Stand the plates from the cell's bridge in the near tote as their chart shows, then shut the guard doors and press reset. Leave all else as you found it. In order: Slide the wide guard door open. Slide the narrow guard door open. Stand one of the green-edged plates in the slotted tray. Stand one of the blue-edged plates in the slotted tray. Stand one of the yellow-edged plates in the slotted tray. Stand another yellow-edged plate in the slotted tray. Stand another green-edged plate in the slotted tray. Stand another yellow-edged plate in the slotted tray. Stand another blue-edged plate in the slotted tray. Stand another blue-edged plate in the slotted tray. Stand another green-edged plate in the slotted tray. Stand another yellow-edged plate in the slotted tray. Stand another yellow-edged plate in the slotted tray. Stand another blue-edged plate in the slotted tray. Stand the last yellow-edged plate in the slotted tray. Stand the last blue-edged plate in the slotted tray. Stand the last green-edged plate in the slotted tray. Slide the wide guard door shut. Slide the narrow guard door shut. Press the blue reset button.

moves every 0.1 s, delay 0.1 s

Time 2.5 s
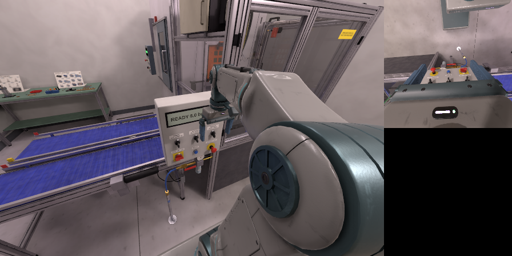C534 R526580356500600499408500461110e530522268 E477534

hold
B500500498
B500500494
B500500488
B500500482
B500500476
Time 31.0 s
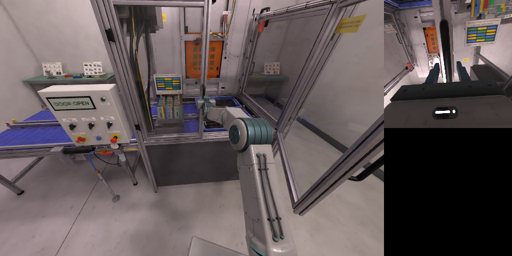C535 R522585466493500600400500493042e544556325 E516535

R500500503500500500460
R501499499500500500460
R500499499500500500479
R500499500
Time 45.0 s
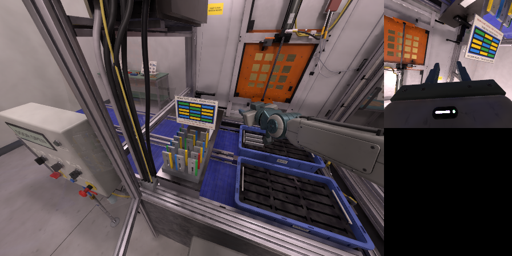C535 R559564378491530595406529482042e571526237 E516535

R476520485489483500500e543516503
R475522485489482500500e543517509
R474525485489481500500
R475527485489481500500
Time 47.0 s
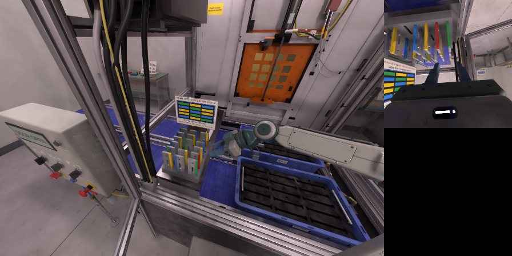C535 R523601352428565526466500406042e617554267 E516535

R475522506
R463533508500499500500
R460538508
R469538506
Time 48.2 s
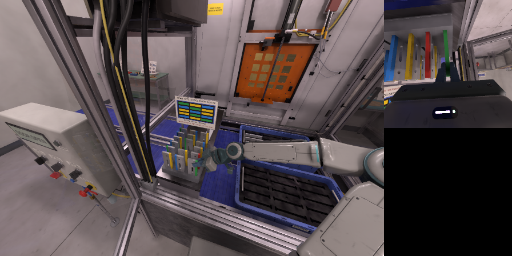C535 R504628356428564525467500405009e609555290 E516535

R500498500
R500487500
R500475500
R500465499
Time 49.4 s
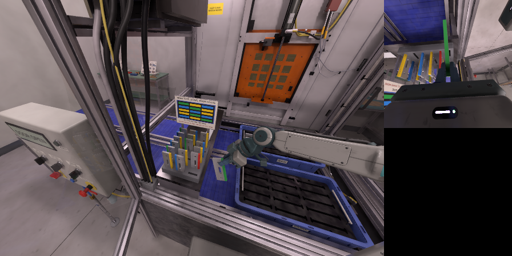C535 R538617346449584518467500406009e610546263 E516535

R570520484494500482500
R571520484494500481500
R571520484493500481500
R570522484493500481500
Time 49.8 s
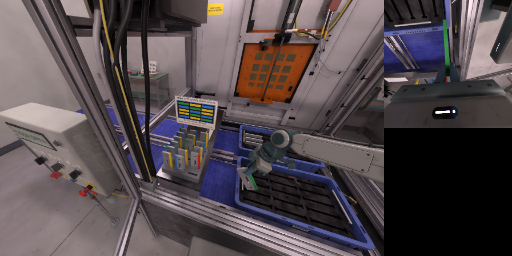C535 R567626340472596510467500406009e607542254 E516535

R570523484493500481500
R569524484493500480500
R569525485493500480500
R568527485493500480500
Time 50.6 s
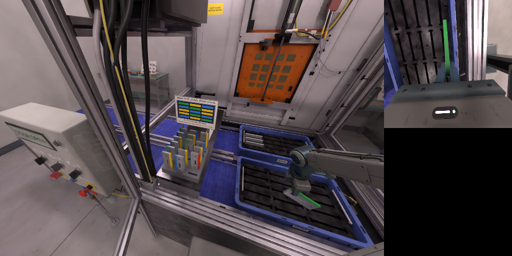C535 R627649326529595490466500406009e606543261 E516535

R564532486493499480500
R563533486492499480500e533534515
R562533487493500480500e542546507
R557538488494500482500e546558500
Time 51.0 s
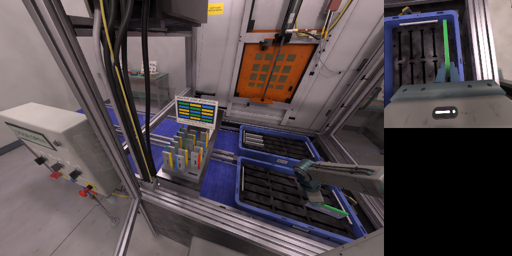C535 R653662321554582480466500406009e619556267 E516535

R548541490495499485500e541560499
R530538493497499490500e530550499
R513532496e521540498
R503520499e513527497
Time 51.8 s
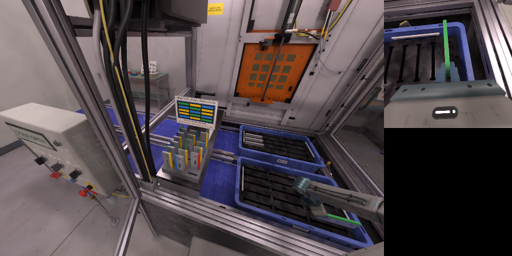C535 R668680318565572477467500406009e634581265 E516535

hold
hold
hold
R499510499501500500500
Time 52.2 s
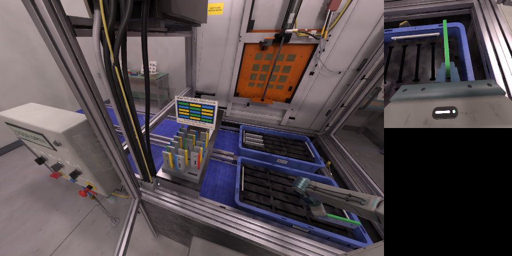C535 R668680318565572477467500406009e634581265 E516535

R499520498
R500519498
R500510499
R499507499
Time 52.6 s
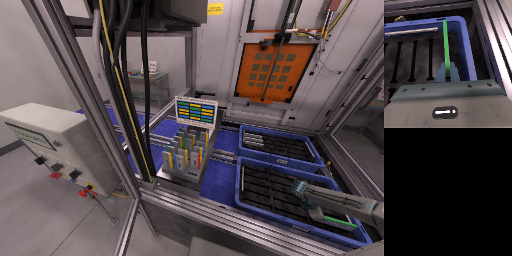C535 R668687317565572477467501406009e636585266 E516535

R499507500
R498506501
R496504502500499499500
R497505501500499501500
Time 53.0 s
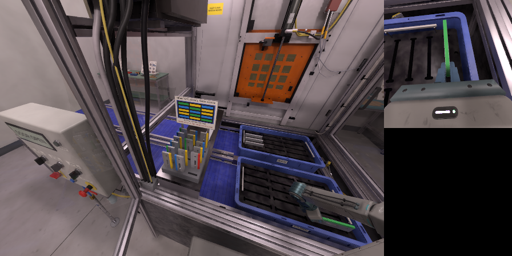C535 R667690317565572477467501406009e636587266 E516535

R500508500501500503500
R501513499502500505500
R502514499502500504500
R501509499501500502500
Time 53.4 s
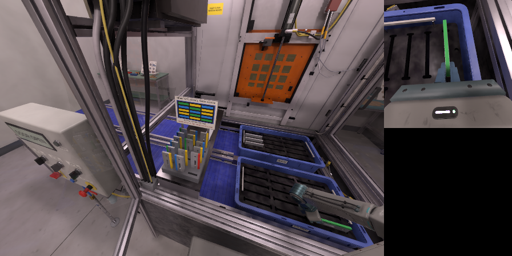C535 R667694317562576479467501406009e637590266 E516535

R500503500500500501500
R500499500
hold
hold
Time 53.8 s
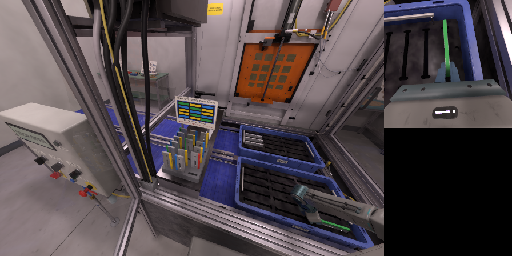C535 R668695317560577480467501406009e638591265 E516535

hold
R500500500500500500518
hold
hold
hold
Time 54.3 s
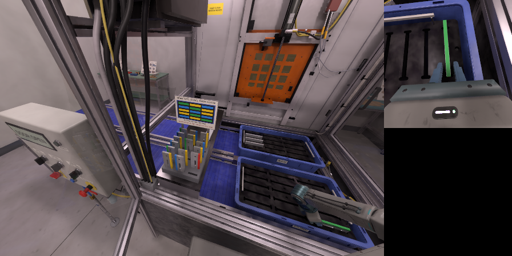C535 R668695317560577480467501406027e638591265 E516535

R497488501501501500500
R492468502502503500500
R479455504505509500500
R462455507510519501500
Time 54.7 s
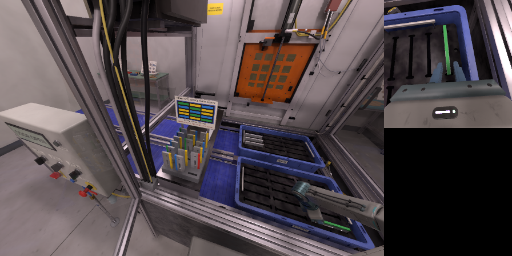C535 R664684318559578479462504408027e635583263 E516535

R450459510514527502500
R445461510516530502500
R443462511517531502500
R442462511517532502500
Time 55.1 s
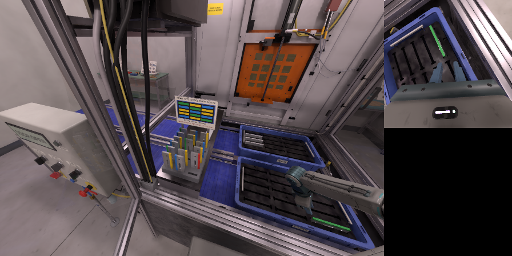C535 R645669321549584476433519429027e632575263 E516535

R442463512516532503500
R441463512516532503500
R441464513515532503500
R440465513514532503500
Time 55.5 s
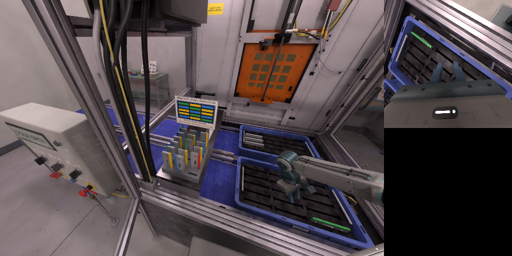C535 R620654326536591478408529472027e626565264 E516535

R439467514513533503500
R438468514512533503500
R438468514511533503500e476477510
R437469514510533504500e475478510
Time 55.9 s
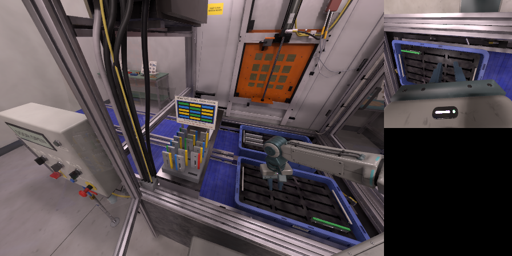C535 R595640332523596481406526521027e617554267 E516535

R437471515509534505500e473477511
R436472516508534505500e470476511
R435473516508534505500e468478511
R435473516507533506500e466479509
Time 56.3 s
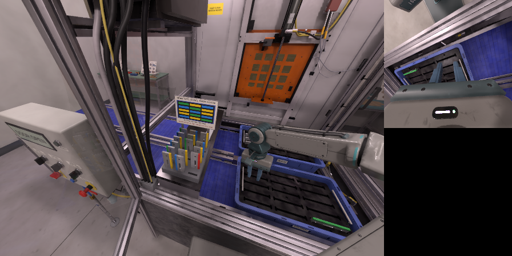C535 R569628338509599486426516566027e605544272 E516535

R435473516507533506500e464479507
R435474517507533506500e462479505
R435476517506532506500e460481506
R434479518505531506500e459484509
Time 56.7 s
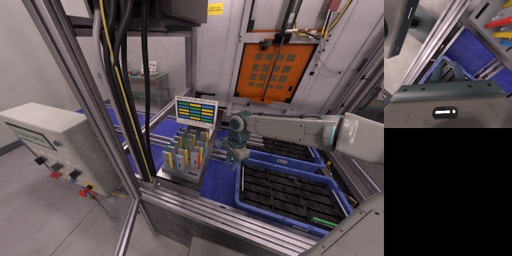C535 R542617344497600494464504593027e590535275 E516535

R433484520504529506500e460489514
R433489522503526506500e464495521
R433494523502522506500
R433498523501520506500
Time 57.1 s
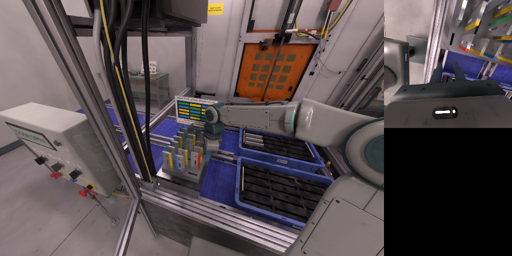C535 R514611352489599502503499600027e573530282 E516535

R443501520500516506500
R460503514500511504500e493513531
R474504509500507502500e513524539
R480504508500505502500e530543553
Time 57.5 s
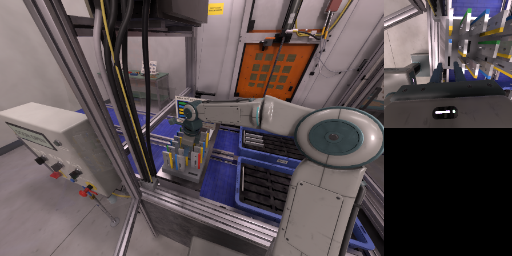C535 R494612359484599504523500597027e565534295 E516535

R486503507500504502500e535555556
R494501505501503502500e524541537
R499499502e510517515
Re501503503
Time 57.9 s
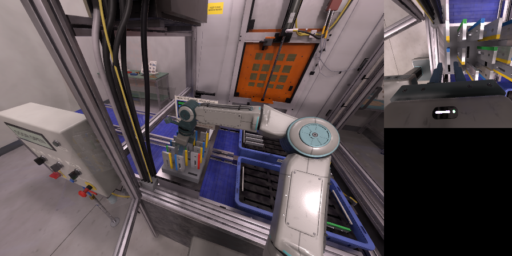C535 R489612361481598506528500596027e576552314 E516535

hold
R500501500
hold
hold
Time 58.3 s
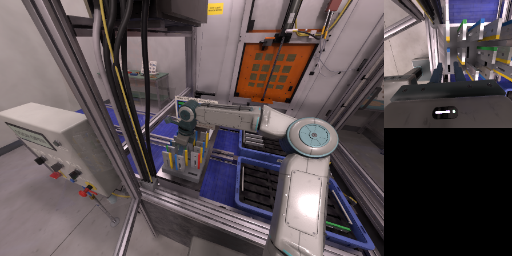C535 R489612361481598506527499596027e576553315 E516535

R501498500
R502496500501500500500
R503493500501500501500
R504490500501500501500
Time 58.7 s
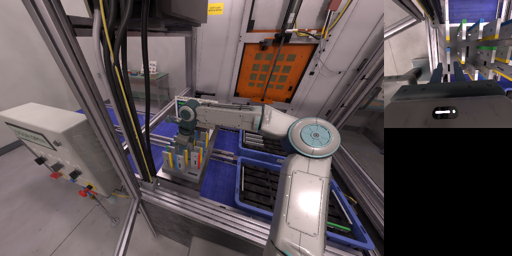C535 R489610361481598507527499596027e577552314 E516535

R506488501502501502500
R507486501503501502500
R508483500503501502500e509497492
R508480500503501502500
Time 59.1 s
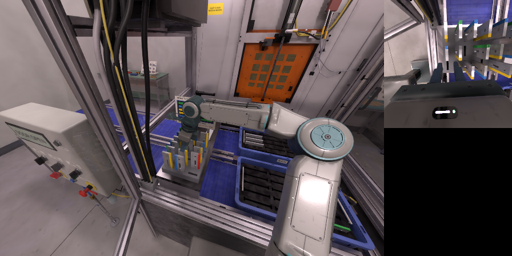C535 R492605362479597510528496596027e579550312 E516535

R509478500503501502500
R511476498504500503500
R512475497505500503500
R513473497506501502500
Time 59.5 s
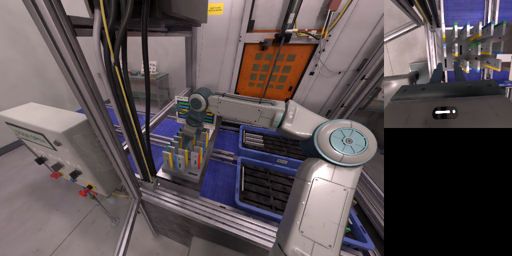C535 R496596361475596515529492595027e584548306 E516535

R513471496506501502500
R513470494506501502500
R514469493506501502500
R513468491507501502500
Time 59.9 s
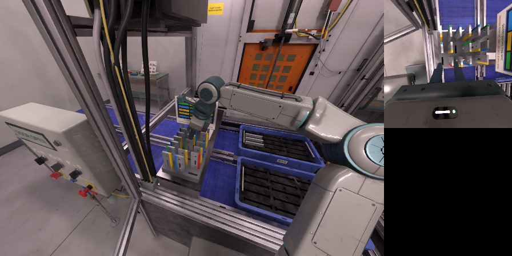C535 R501584359473593524531485594027e588544297 E516535

R513468490507501501500
R513468488507501500500
R511468486508501500500e504489470
R509469484508500499500e502488467
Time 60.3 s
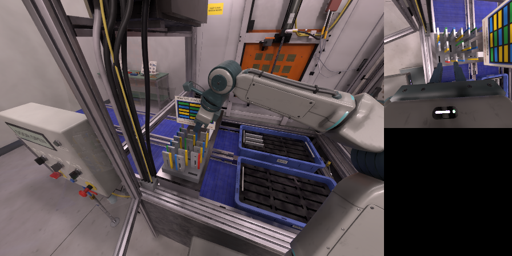C535 R507569353472589536533474591027e592539282 E516535

R508470482508500498500e499488467
R507472482508500497500e497489467
R504474481508500497500e495489467
R501476479508500496500e492489467
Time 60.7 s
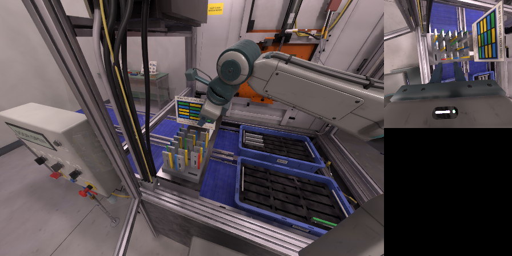C535 R510558347475586545532463587027e592535272 E516535

R499479479507500495500e489489467
R497482479506500494500e486490468
R494485480506499494500e483490470
R491489481506499493500e481491471
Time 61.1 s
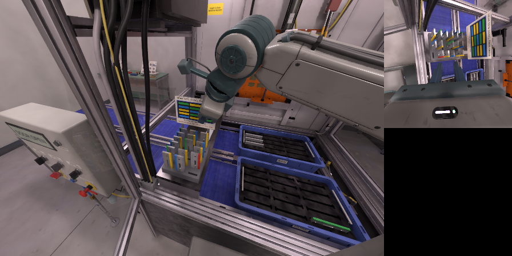C535 R509550338481582554528452583027e587531258 E516535

R489493482505499492500e478491474
R487497484504499491500e476492477
R486501486503499491500e474492479
R484505488502499490500e472493482
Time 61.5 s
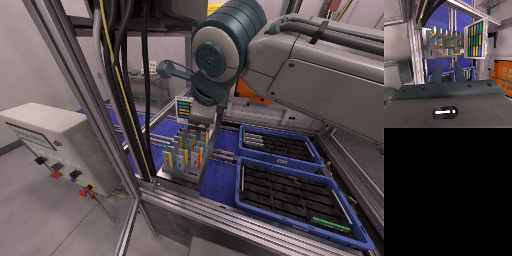C535 R503548330491580559520443580027e576526244 E516535

R483508490501499490500e471493486
R483512493499499490500e471494489
R484515495498499491500e471495492
R484519497497498491500e471496496
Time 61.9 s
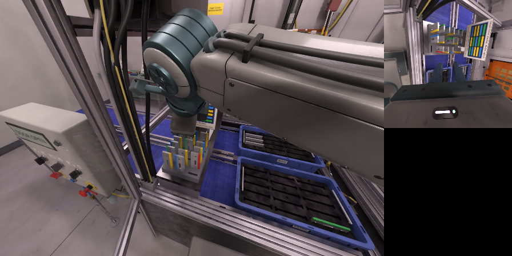C535 R496552327502581559510441580027e564524240 E516535

R484522499496498491500e472496500
R485524502495498491500e472496503
R487525503495498491500e474497506
R489526504494498492500e476498509
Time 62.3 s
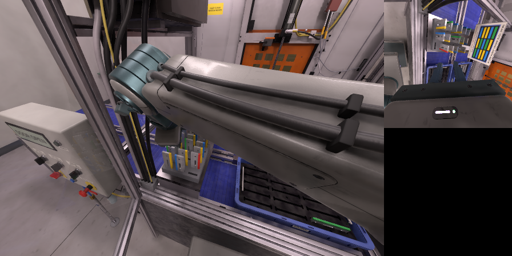C535 R491561327510583554501445584027e555522240 E516535

R491528504492499493500e478498512
R493529506492499494500e481499515
R494528506491498495500e484499516
R496527505491498496500e486500517
